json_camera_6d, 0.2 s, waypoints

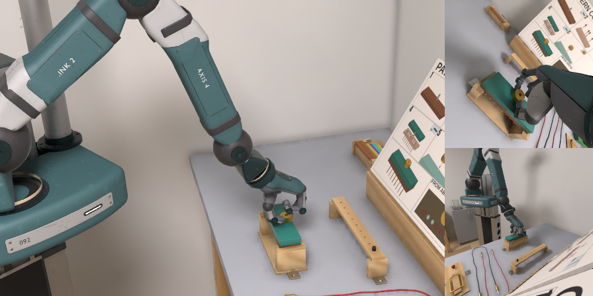R 135 154 1391, 6 90 44, 94 -20 27, 6, tips 7 32 108, 27 62 108, 6 45 69. Base. Camera 837, -6 -89 -44
{"arm": {"position": [0.135, 0.154, 1.391], "rotation": [-0.324, -0.401, 0.857, 0.944, -0.196, 0.266], "gripper": 0.006, "thumb": [0.007, 0.032, 0.108], "index": [0.027, 0.062, 0.108], "middle": [0.006, 0.045, 0.069]}, "base": [0.000, 0.000, 0.000]}

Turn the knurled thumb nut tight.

{"arm": {"position": [0.136, 0.154, 1.392], "rotation": [-0.324, -0.400, 0.857, 0.944, -0.195, 0.265], "gripper": 0.000, "thumb": [0.016, 0.033, 0.106], "index": [0.021, 0.060, 0.106], "middle": [0.006, 0.045, 0.068]}, "base": [0.000, 0.000, 0.000]}
